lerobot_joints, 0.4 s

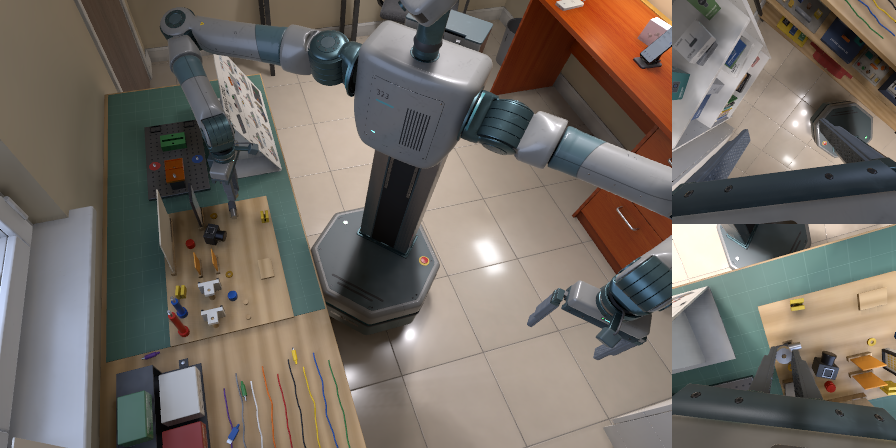R joints 76 82 -94 137 -106 79 -55, 368 -399 873, 0 0 -100, 93 37 0, 27. L joints 143 84 -128 114 101 -102 29, 433 532 1089, 0 0 -100, 0 -100 0, 128. Torso joints 715. Base. Camera 930 214 1928, -49 -23 -84, -48 87 5
{"right_j1.pos": 75.6, "right_j2.pos": 81.8, "right_j3.pos": -94.3, "right_j4.pos": 137.4, "right_j5.pos": -105.5, "right_j6.pos": 78.8, "right_j7.pos": -54.8, "right_grip.pos": 21, "left_j1.pos": 143.5, "left_j2.pos": 84.2, "left_j3.pos": -128.2, "left_j4.pos": 113.7, "left_j5.pos": 100.7, "left_j6.pos": -101.8, "left_j7.pos": 29.0, "left_grip.pos": 100, "t1.pos": 714.9, "forward.pos": 0.0, "left.pos": 0.0, "turn_left.pos": 0.0}

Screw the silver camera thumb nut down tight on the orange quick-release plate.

{"right_j1.pos": 76.9, "right_j2.pos": 96.1, "right_j3.pos": -89.9, "right_j4.pos": 128.5, "right_j5.pos": -96.9, "right_j6.pos": 78.9, "right_j7.pos": -107.2, "right_grip.pos": 0, "left_j1.pos": 143.4, "left_j2.pos": 84.0, "left_j3.pos": -128.2, "left_j4.pos": 113.6, "left_j5.pos": 100.7, "left_j6.pos": -101.7, "left_j7.pos": 28.9, "left_grip.pos": 100, "t1.pos": 714.9, "forward.pos": 0.1, "left.pos": 0.1, "turn_left.pos": 0.0}
